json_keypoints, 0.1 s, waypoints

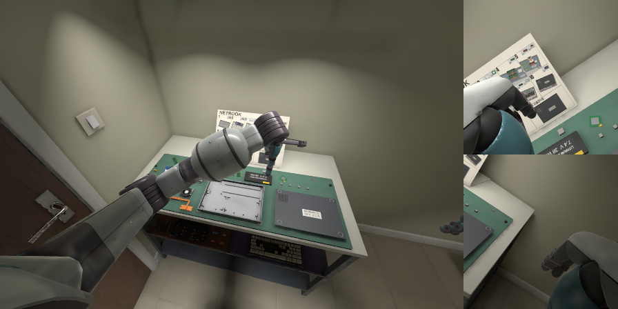R 422 -551 238, 0 0 -100, 100 0 0, 119, tips 21 -14 152, 30 130 154, 6 130 155. L 684 -22 232, 0 0 -100, -100 0 0, 85, tips 21 14 152, 22 -129 153, 9 -55 95. Base. Head 13 41. Camera 131 19 722, 74 17 -65, 22 -98 0
{"right": {"points": [421.8, -550.6, 358.3, 352.2, -550.6, 238.3, 491.2, -550.6, 238.3], "thumb": [21.3, -13.5, 151.9], "index": [29.9, 129.6, 153.6], "middle": [5.8, 130.3, 154.5]}, "left": {"points": [684.3, -21.6, 351.8, 631.6, -21.6, 231.8, 736.9, -21.6, 231.8], "thumb": [21.5, 13.8, 151.9], "index": [21.7, -129.2, 152.6], "middle": [8.7, -54.6, 94.6]}, "base": [0.0, 0.0, 0.000], "head": [0.224, 0.714]}

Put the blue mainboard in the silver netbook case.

{"right": {"thumb": [21.3, -13.4, 152.0], "index": [30.0, 129.5, 153.6], "middle": [5.7, 127.2, 154.5]}, "left": {"points": [684.4, -21.6, 351.7, 631.6, -21.6, 231.7, 737.1, -21.6, 231.7], "thumb": [21.3, 13.5, 151.9], "index": [22.4, -129.6, 152.6], "middle": [8.8, -54.3, 93.4]}, "base": [0.0, 0.7, 0.001], "head": [0.223, 0.714]}
